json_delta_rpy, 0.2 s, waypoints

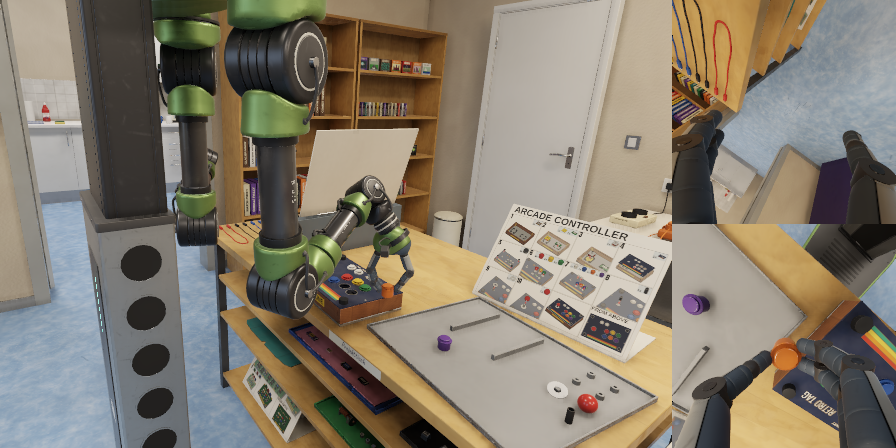R 437 -126 917, 0 -1 -100, -66 75 -1, 25, tips 0 -21 145, 12 22 147, -12 21 147. L 166 595 941, 16 53 -83, -85 -36 -39, 126, tips 0 75 145, 12 -74 147, -12 -74 147. Base. Camera -236 -837 1366, 55 78 -29, 82 -57 4

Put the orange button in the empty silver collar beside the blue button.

{"right": {"position": {"x": -9.9, "y": 70.4, "z": -1.5}, "rotation": {"roll": 1.0, "pitch": -0.1, "yaw": 12.0}, "grip": 0.09, "thumb": {"thumb_x": 0.0, "thumb_y": 9.6, "thumb_z": -3.6}, "index": {"index_x": 0.0, "index_y": -8.4, "index_z": -2.2}, "middle": {"middle_x": 0.0, "middle_y": -9.4, "middle_z": -2.8}}, "left": {"position": {"x": 0.0, "y": -0.7, "z": 0.4}}, "base": {"forward": 0.1, "left": 0.2, "turn_left": 0.0}}
